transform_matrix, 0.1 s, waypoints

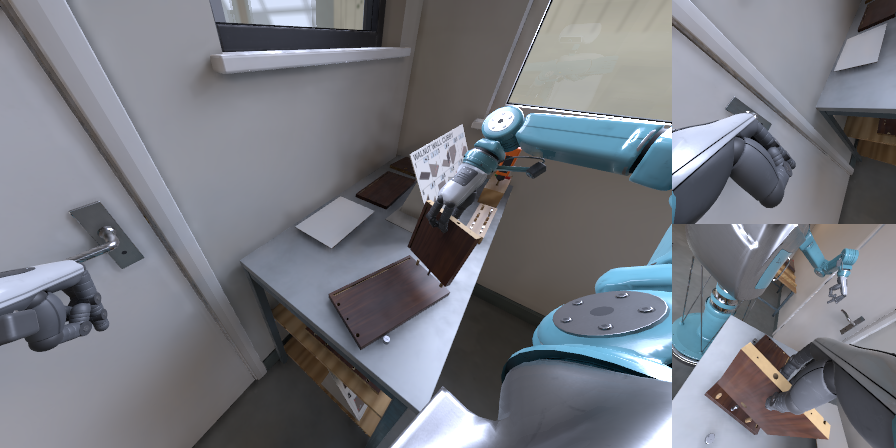R 350 -487 968, 0 0 -100, 10 99 0, 10, tips 15 28 127, 21 54 123, 2 52 121. L 469 126 1009, 0 0 -100, -97 26 0, 0, tips 21 -44 80, 18 -48 125, 6 -43 74. Base. Head -35 39. Camera 168 -49 1300, 63 -45 -63, -58 -82 0
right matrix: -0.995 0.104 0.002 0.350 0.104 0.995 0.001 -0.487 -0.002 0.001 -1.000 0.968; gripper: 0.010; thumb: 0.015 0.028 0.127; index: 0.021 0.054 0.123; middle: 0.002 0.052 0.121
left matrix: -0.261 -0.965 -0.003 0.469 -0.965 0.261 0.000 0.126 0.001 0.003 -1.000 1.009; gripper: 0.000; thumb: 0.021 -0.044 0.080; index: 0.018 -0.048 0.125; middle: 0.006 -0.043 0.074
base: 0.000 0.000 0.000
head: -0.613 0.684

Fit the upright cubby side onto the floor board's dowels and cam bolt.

right matrix: -0.998 0.068 -0.008 0.351 0.068 0.997 -0.035 -0.484 0.006 -0.036 -0.999 0.966; gripper: 0.000; thumb: 0.014 0.050 0.121; index: 0.020 0.045 0.119; middle: 0.005 0.041 0.114
left thumb: 0.022 -0.044 0.081; index: 0.017 -0.048 0.124; middle: 0.006 -0.043 0.075
head: -0.601 0.687
